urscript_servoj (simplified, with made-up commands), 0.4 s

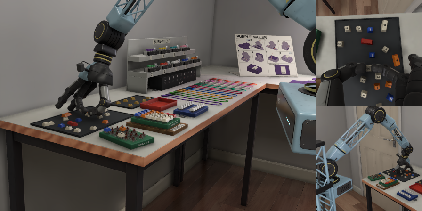R joints 29 46 11 95 22 40 -16, 769 -160 20, 15 34 -93, 93 -38 1, 11, tips 0 -19 158, 30 111 167, 0 15 160, -30 115 165. Torso joints 454. Camera 286 900 340, 21 -95 -24, -97 -23 4
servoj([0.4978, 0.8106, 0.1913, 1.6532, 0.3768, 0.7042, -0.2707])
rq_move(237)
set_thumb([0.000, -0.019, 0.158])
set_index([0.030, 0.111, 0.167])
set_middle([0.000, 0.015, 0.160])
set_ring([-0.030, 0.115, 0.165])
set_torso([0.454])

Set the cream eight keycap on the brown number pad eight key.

servoj([0.4983, 0.8086, 0.1902, 1.6499, 0.3762, 0.7121, -0.2682])
rq_move(255)
set_thumb([0.000, -0.018, 0.157])
set_index([0.030, 0.112, 0.166])
set_middle([0.000, 0.013, 0.159])
set_ring([-0.030, 0.112, 0.167])
